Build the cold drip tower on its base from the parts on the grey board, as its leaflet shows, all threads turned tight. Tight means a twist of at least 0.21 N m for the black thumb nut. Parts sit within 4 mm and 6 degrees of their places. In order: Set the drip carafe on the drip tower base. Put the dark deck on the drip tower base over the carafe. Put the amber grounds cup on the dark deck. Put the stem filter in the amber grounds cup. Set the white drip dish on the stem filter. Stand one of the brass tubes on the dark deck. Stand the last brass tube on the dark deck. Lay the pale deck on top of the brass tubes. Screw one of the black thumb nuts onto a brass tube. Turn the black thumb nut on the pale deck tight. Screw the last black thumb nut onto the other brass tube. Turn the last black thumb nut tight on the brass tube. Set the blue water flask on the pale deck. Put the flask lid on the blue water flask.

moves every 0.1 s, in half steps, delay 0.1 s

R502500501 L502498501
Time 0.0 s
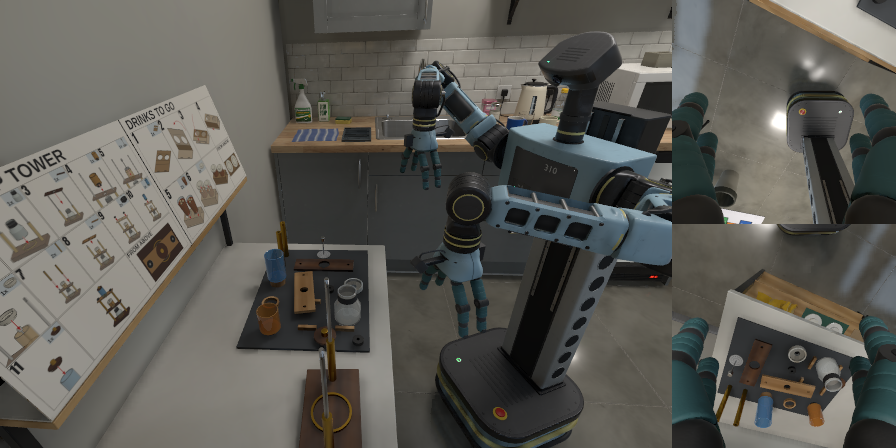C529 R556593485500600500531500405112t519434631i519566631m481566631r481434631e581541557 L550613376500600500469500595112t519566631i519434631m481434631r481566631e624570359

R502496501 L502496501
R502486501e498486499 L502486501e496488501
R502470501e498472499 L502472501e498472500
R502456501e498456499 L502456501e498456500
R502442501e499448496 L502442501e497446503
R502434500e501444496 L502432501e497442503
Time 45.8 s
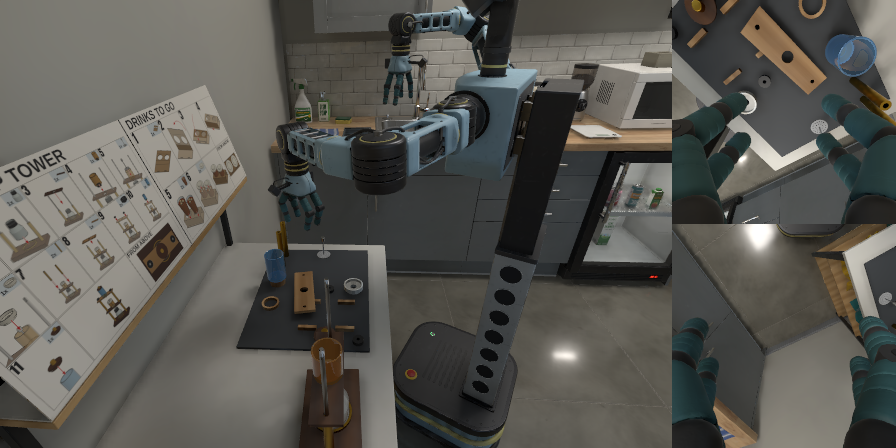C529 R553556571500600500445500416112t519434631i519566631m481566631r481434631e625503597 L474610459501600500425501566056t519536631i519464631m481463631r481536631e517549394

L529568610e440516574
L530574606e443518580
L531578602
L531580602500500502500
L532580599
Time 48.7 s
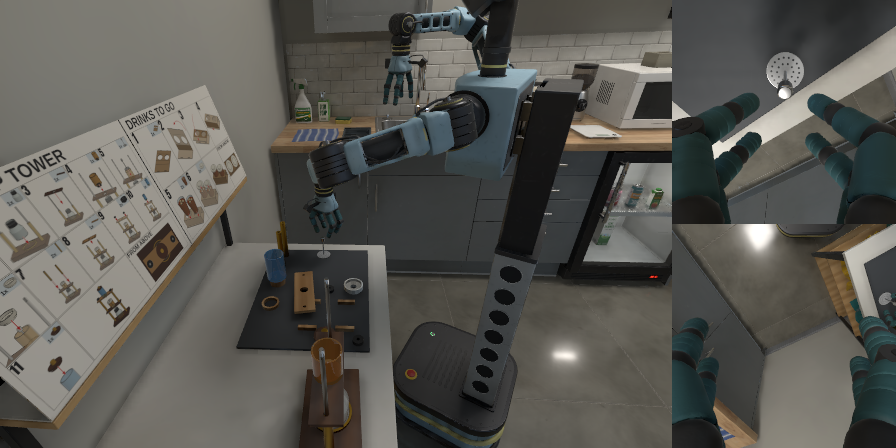C529 R553556571500600500445500416112t519434631i519566631m481566631r481434631e625503597 L487650508500600500425501566033t519524631i519475631m481474631r481525631e497566438

L502520500t500491498i500514496m500515496r500486496
L502516500t500482493i500525488m500526488r500475489
L501512498t500502501i500497501m500497501r500503501
L502510500
Lt500510503i500487504
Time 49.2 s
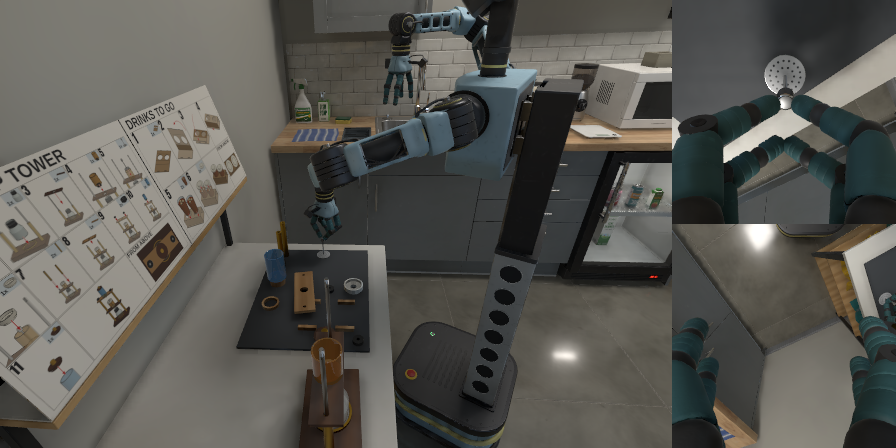C529 R553556571500600500445500416112t519434631i519566631m481566631r481434631e625503597 L487654508500600500425500566008t519513628i519489627m481494626r481507626e497567439

Lt500505501i500493502
Lt500501500i500498501
L501498498t500499500
Li500501500
hold
hold
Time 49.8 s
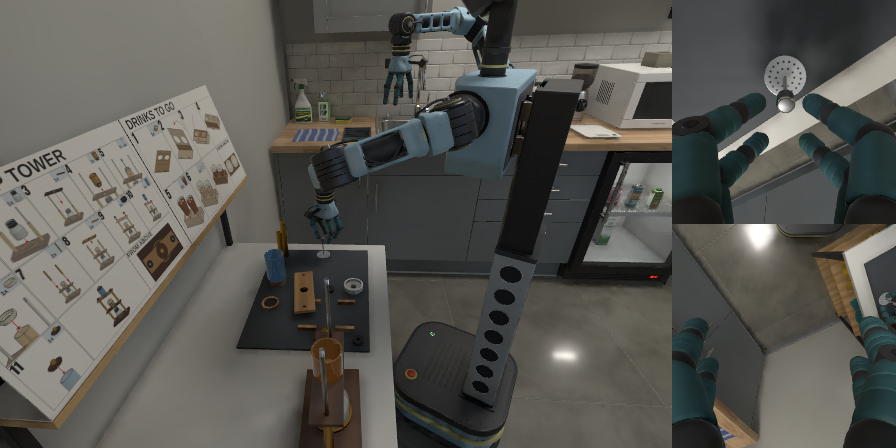C529 R553556571500600500445500416112t519434631i519566631m481566631r481434631e625503597 L487655508500600500425500566027t519521631i519479631m481479631r481521631e497568439

Lt500495500i500505500m500505500r500496500
hold
Lt500495500i500505500m500506500r500496500
Lt500495500i500505500m500506500r500496500
Lt500495500i500505500m500505500r500496500
Lt500495500i500505500m500506500r500496500
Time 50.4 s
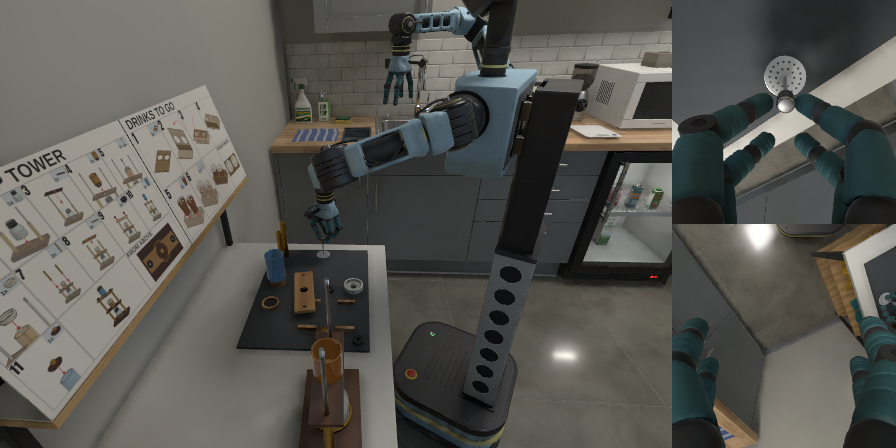C529 R553556571500600500445500416112t519434631i519566631m481566631r481434631e625503597 L487655508500600500425500566014t519515631i519485631m481486631r481516631e497568439

Lt500497500i500505500m500506500r500496500
Lt500501500i500501500m500506500r500496501
Li500500499m500506499r500496500
Lt500500499m500505500r500495500
Lr500494500
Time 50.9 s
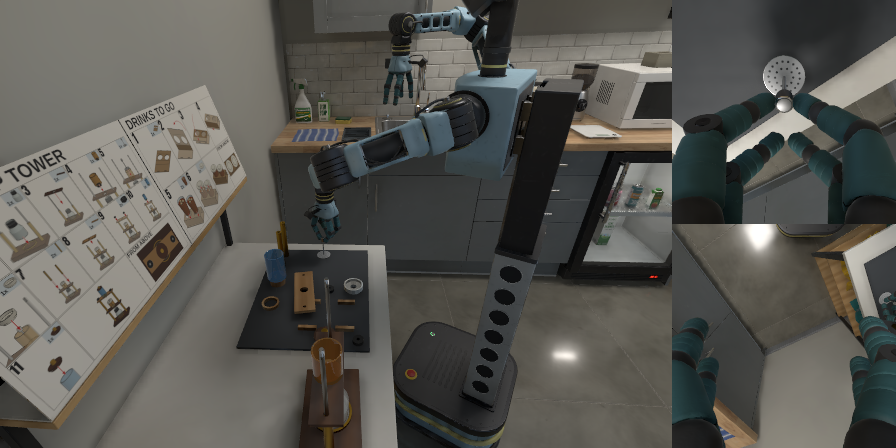C529 R553556571500600500445500416112t519434631i519566631m481566631r481434631e625503597 L487655508500600500425500566012t519514632i519486632m481494631r481511631e497568439

hold
Li500502500r500499500
Lt500495498i500509497m500509496r500492496
Lt500491497i500515494m500515492r500487493
Lt500494498i500509496m500510495r500491495
L502496500i500508497
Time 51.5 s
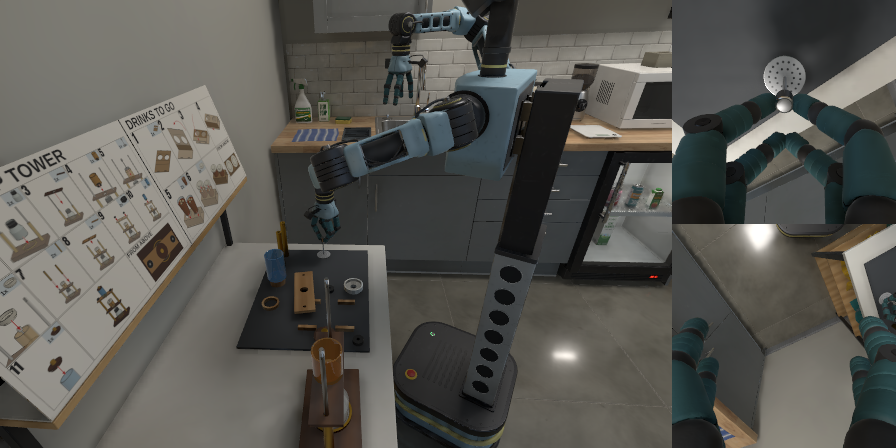C529 R553556571500600500445500416112t519434631i519566631m481566631r481434631e625503597 L487655508500600500425500566008t519512630i519488631m481496631r481507631e497568439

L501482496t500494498
L497464488i500509497m500510495r500491496
L489444470i500510496r500490496
L477430448e499458445
L467422424t500493497i500512495m500511494r500489495
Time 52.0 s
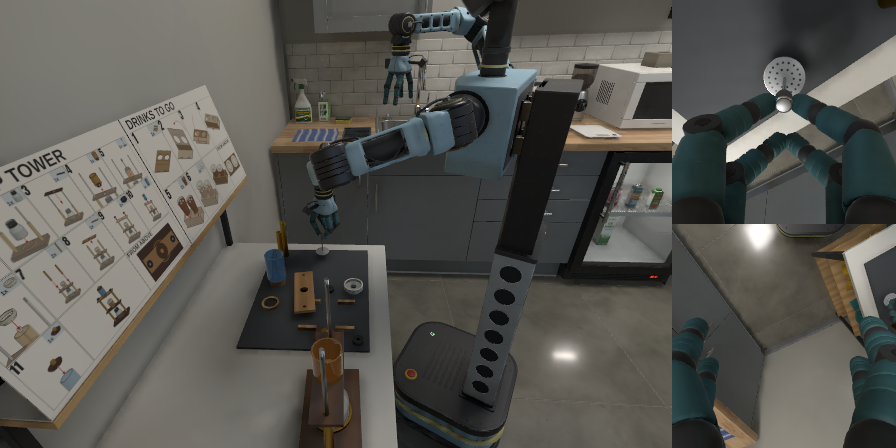C529 R553556571500600500445500416112t519434631i519566631m481566631r481434631e625503597 L485649505499600500425500566009t519512631i519487631m481496631r481508631e497566436

L459422407t500492497i500514494m500513493r500487494
L454424396t500491496i500515493m500515491r500485492
L451426391t500490496i500517492m500517491r500483491
L454428388t500488495i500519491m500518489r500481490
L460430386
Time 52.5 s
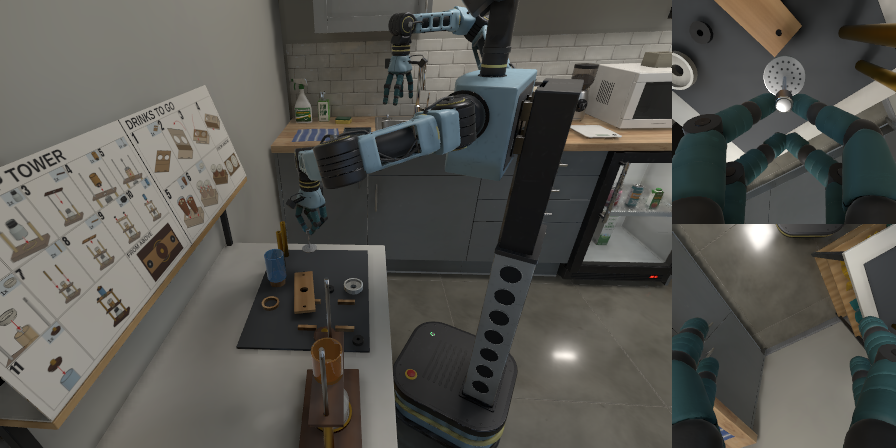C529 R553556571500600500445500416112t519434631i519566631m481566631r481434631e625503597 L476633485499600501425499566008t519512630i519488631m481497631r481507631e501556417

L469432382
L480434377t500489495
L494438374
L506440373
L516444373
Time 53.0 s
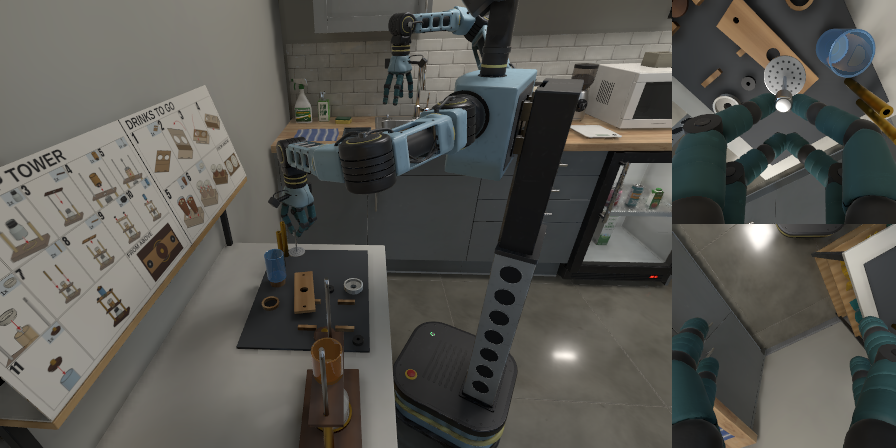C529 R553556571500600500445500416112t519434631i519566631m481566631r481434631e625503597 L471619459499600501425499566007t519512630i519488631m481497630r481507631e513550399

L520446372
L522446371
L522446371e590494447
L524446371e590500455
L525446373
